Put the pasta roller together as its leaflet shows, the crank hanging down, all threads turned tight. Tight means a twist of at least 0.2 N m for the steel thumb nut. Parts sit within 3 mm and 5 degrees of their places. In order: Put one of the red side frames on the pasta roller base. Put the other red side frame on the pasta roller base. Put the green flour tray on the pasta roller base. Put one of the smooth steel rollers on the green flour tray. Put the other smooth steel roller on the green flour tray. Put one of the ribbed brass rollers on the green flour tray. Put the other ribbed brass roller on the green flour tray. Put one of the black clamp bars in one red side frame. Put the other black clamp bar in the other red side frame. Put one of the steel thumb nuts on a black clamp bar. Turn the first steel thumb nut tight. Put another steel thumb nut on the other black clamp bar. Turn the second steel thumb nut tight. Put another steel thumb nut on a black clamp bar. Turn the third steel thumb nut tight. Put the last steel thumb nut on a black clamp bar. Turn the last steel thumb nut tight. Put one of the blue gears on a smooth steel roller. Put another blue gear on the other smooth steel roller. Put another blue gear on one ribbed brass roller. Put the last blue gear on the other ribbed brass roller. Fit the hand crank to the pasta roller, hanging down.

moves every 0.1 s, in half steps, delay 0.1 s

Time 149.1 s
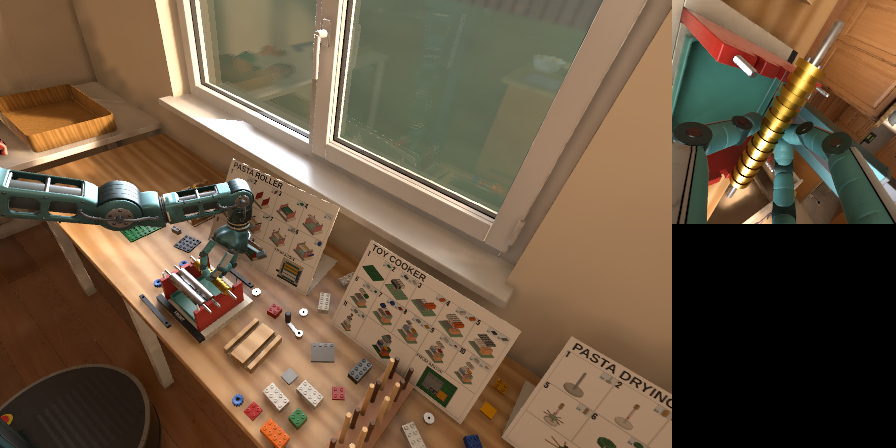C541 R433695414454569445455428447012t500468652i505503651m495503648e392636409

R478498516
R473500521500496498500
R475502519
R483510513498498500500
R493512505
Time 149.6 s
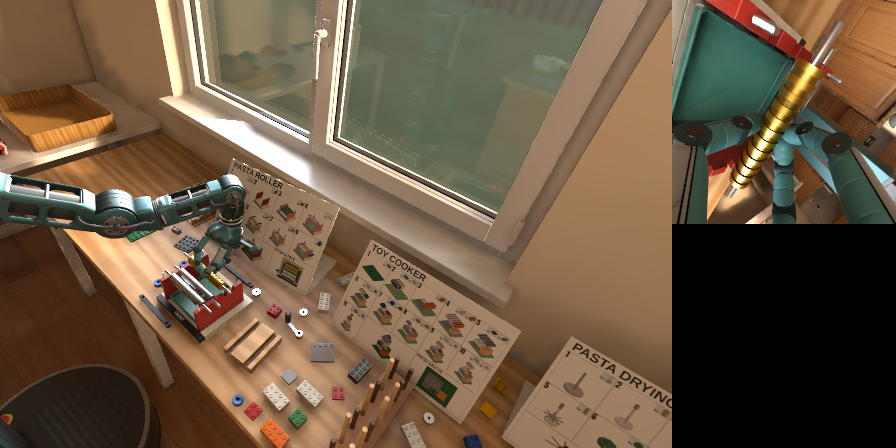C541 R428697418456570443456428446012t500468652i505503651m495503648e387644411

R500508500
hold
hold
hold
hold
R498502500
